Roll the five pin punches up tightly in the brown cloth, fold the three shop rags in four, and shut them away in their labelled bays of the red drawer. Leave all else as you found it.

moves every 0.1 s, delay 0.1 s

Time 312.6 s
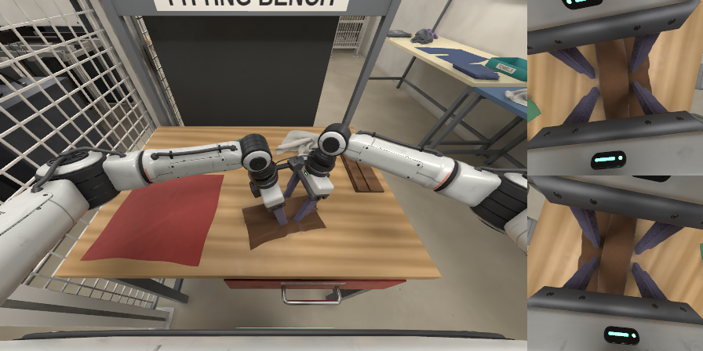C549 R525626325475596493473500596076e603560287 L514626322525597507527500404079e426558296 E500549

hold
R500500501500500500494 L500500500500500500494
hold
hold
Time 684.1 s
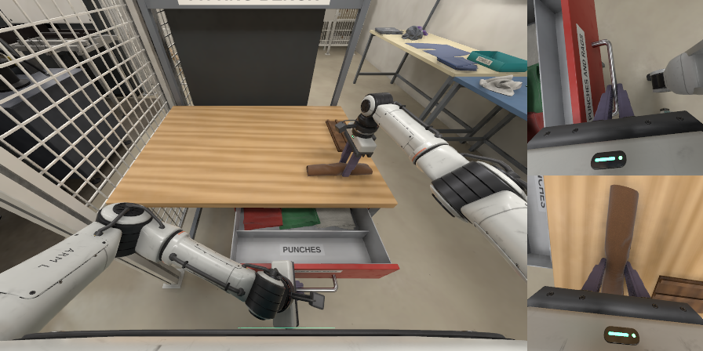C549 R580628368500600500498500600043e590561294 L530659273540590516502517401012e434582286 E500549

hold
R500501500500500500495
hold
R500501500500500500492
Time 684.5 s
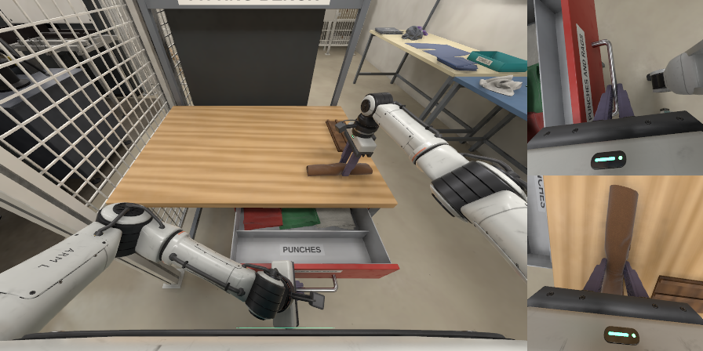C549 R580628369500600500498500600039e590561294 L530659273540590516502517401012e434582286 E500549

hold
hold
R500500500499500500490
hold
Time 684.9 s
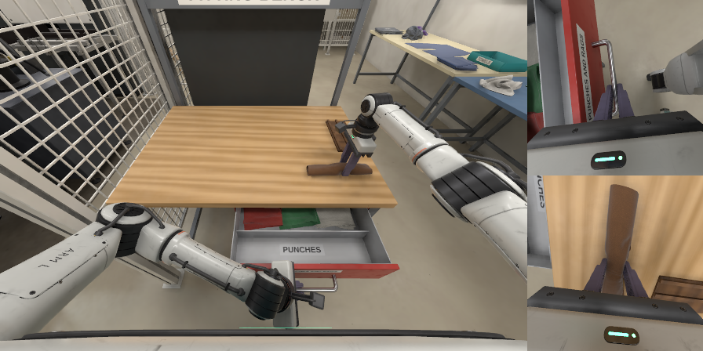C549 R580628369500600500498500600036e590561294 L530659273540590516502517401012e434582286 E500549

hold
hold
R500500500500500500490
hold
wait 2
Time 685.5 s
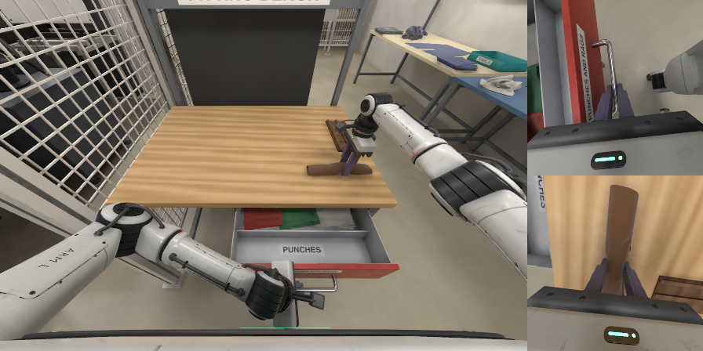C549 R580628369500600500498500600036e590560294 L530659273540590516502517401012e434582286 E500549

hold
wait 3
R500499500
hold
hold
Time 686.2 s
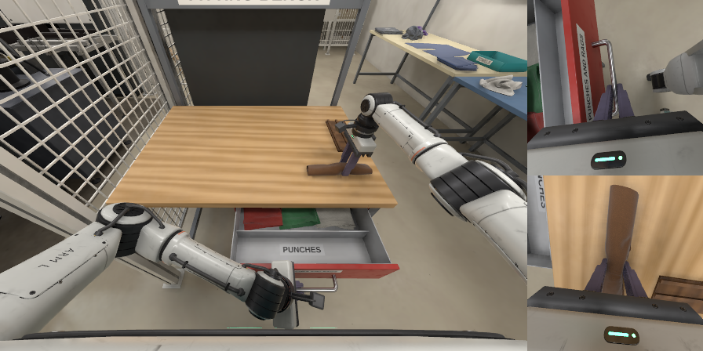C549 R580628369500600500499500600036e590560294 L530659273540590516502517401012e434582286 E500549

hold
R500497499
R500495499
R500494499
R500494500
R500494500
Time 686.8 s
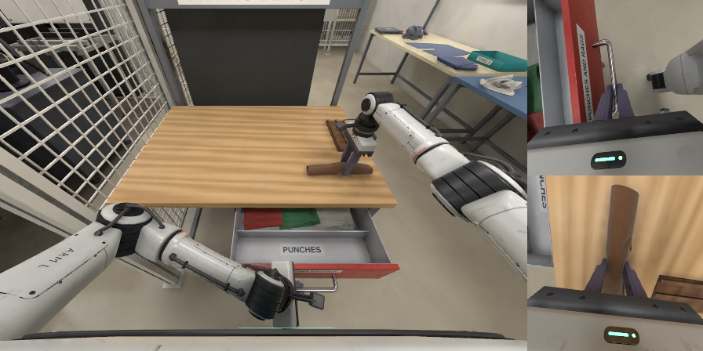C549 R580627368500600499498501600036e590560294 L530659273540590516502517401012e434582286 E500549

R500493499
R500491498
R499489498
R499488498
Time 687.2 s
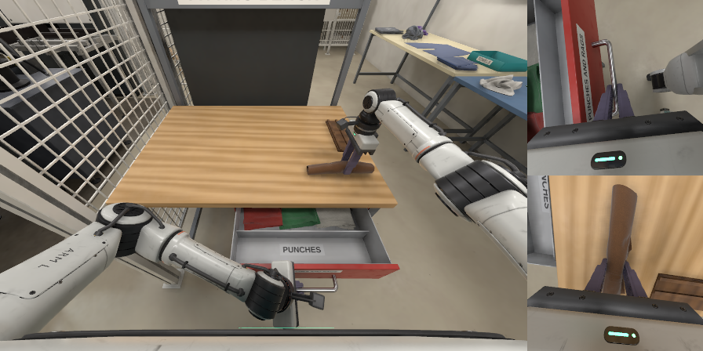C549 R580624368500600500499500600036e592560294 L530659273540590516502517401012e434582286 E500549

R499489498
R499490497
R499490497
R500489498
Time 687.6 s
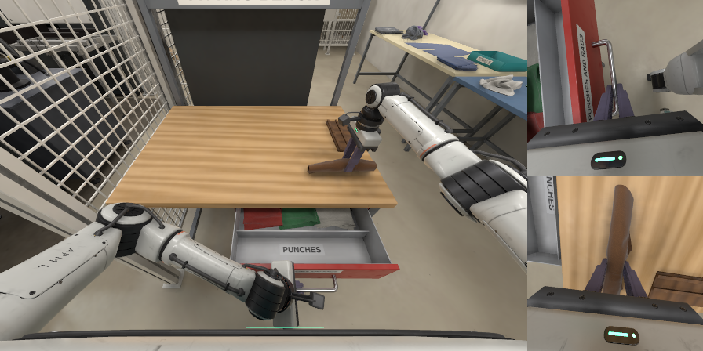C549 R580620367500600500498500600036e593559293 L530659273540590516502517401012e434582286 E500549

R499490498
R499493499
hold
hold
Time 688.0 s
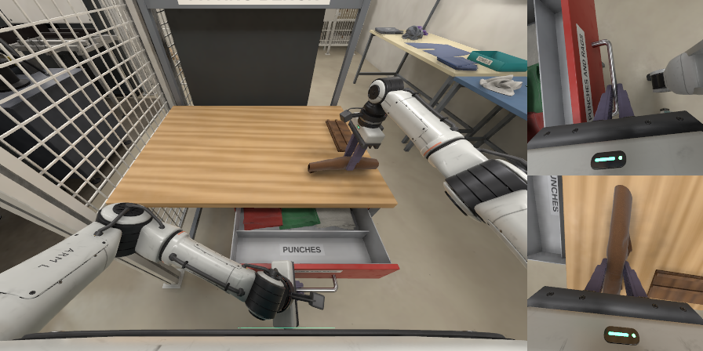C549 R580617366500600500499500600036e594559293 L530659273540590516502517401012e434582286 E500549

hold
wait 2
R499498499
hold
hold
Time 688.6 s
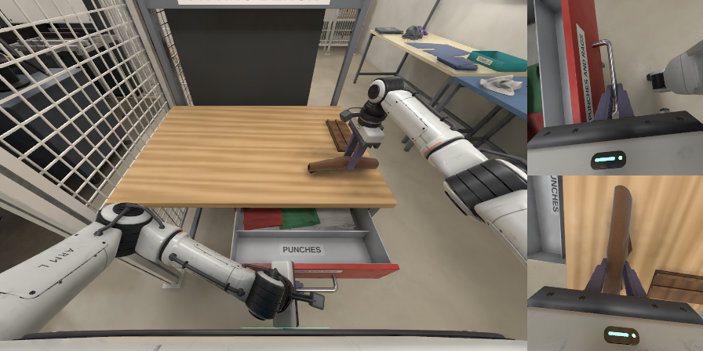C549 R579617366500600500498500600036e594559293 L530659273540590516502517401012e434582286 E500549

hold
hold
hold
hold
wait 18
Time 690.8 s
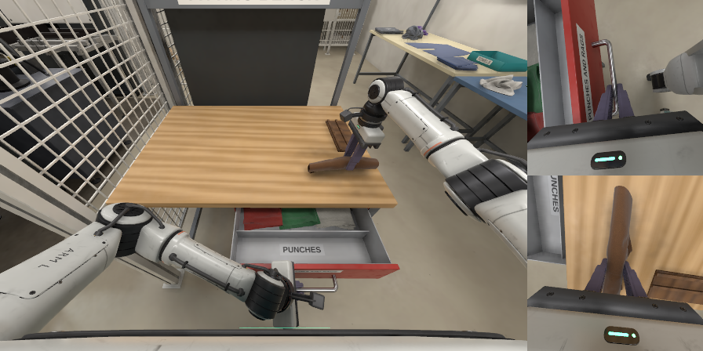C549 R579617366500600499499501600036e594559293 L530659273540590516502517401012e434582286 E500549

hold
hold
hold
hold
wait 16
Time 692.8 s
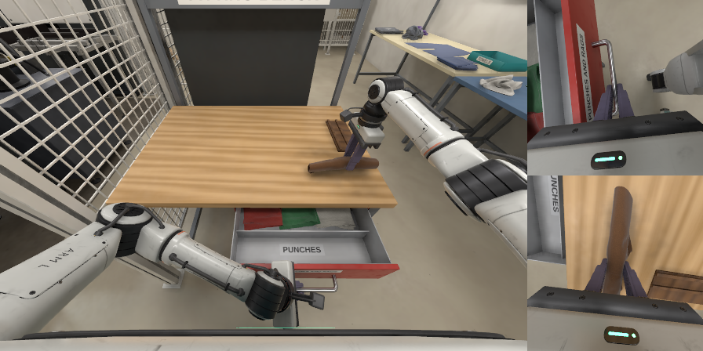C549 R579617366500600499499501600036e594559293 L530659273540590516502517401012e434582286 E500549

hold
hold
hold
hold
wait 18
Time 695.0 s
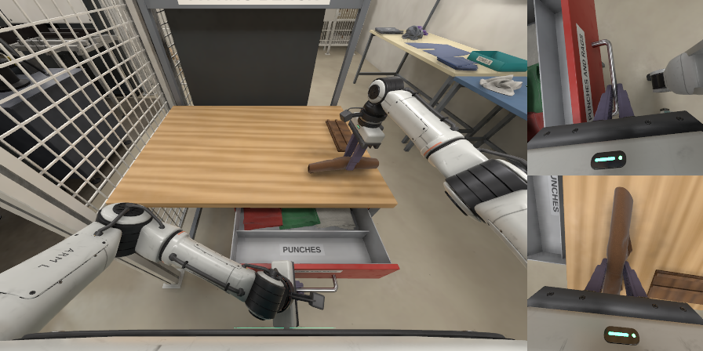C549 R579617366500600499499501600036e594559293 L530659273540590516502517401012e434582286 E500549

hold
hold
hold
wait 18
R498496496501500502500
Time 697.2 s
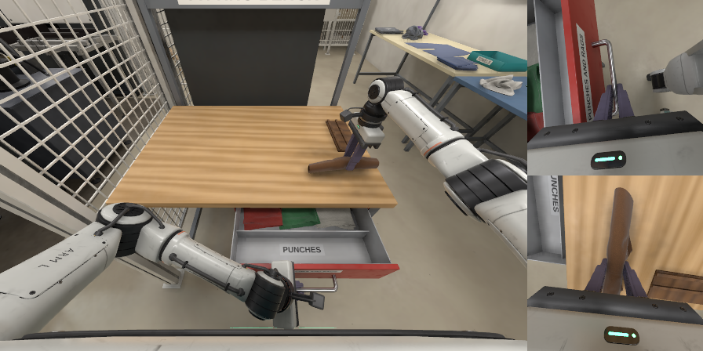C549 R579617366500600499499501600036e594559293 L530659273540590516502517401012e434582286 E500549

R496494492500500504500
R496493490500500505500
R495492490500500505500
R496492490500500504500
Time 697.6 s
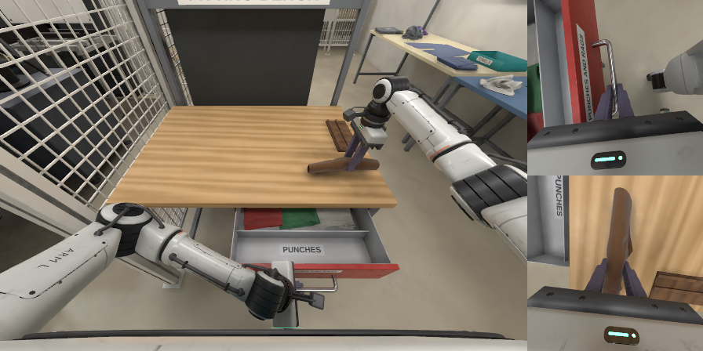C549 R578615363495600500498500600036e598560291 L530659273540590516502517401012e434582286 E500549

R495492490500500504500
R493494487499500503500
R491497483
R490497483500500501500
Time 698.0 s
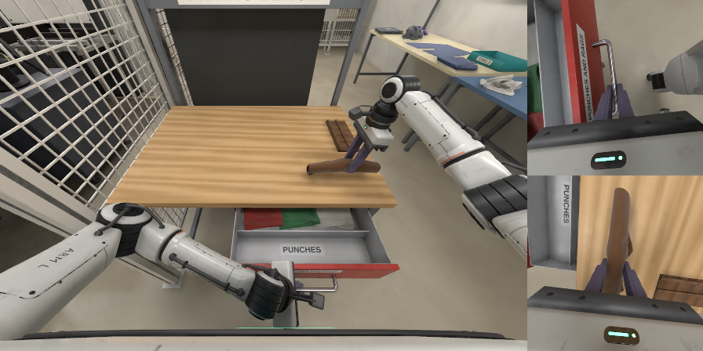C549 R576613358489599500499500600036e602562288 L530659273540590516502517401012e434582286 E500549

R490497483
R490497483
R490497483e509502492
R490497483e511499492
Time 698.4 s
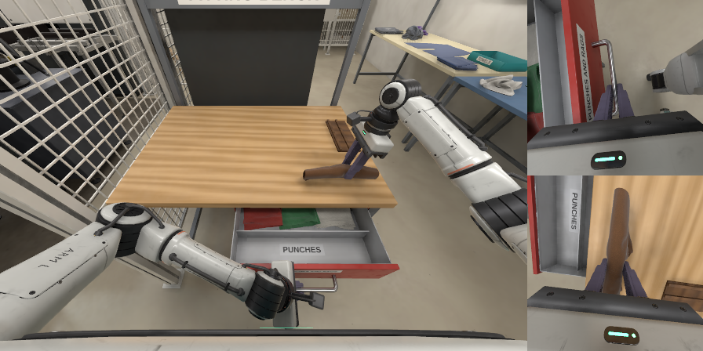C549 R571612351489599500499500600036e605566283 L530659273540590516502517401012e434582286 E500549

R490497483500500501500e511498492
R489498483e509499493
R490498484499500501500e506501494
R494498490e503501497
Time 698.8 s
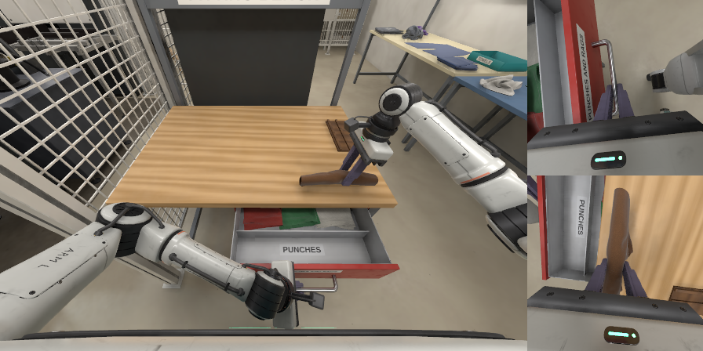C549 R567612343488599501499499600036e610566280 L530659273540590516502517401012e434582286 E500549

hold
hold
R500498500
hold
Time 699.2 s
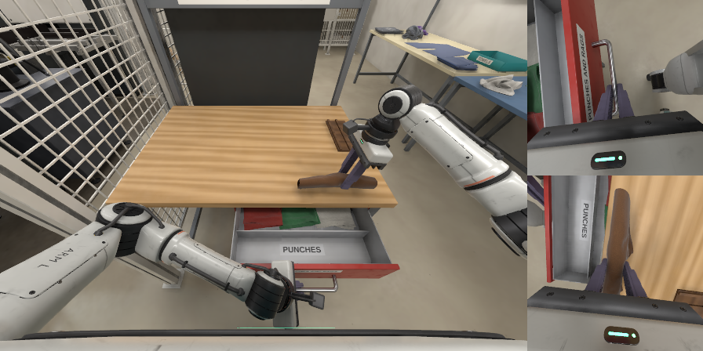C549 R566612341488599499499500600036e611566279 L530659273540590516502517401012e434582286 E500549

hold
hold
hold
hold
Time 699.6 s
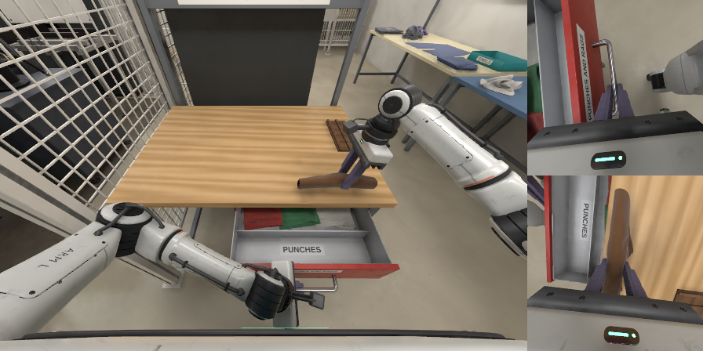C549 R566612341488599499499500600036e611566279 L530659273540590516502517401012e434582286 E500549

hold
hold
hold
hold
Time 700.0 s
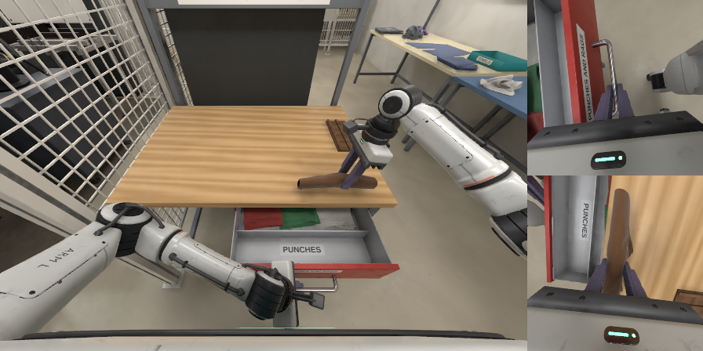C549 R566612341488599499499500600036e611566279 L530659273540590516502517401012e434582286 E500549

hold
hold
hold
hold
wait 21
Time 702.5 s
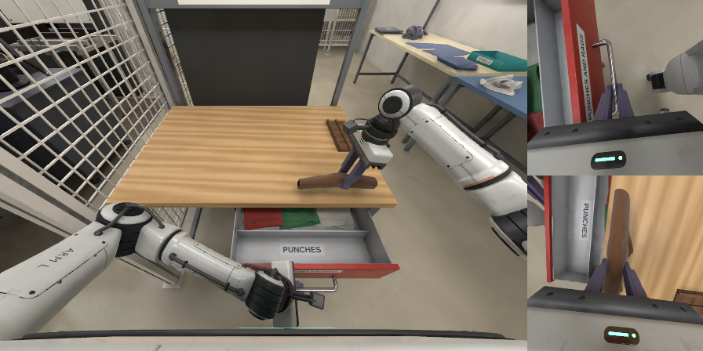C549 R566612341488599499499500600036e611566279 L530659273540590516502517401012e434582286 E500549

hold
hold
hold
hold
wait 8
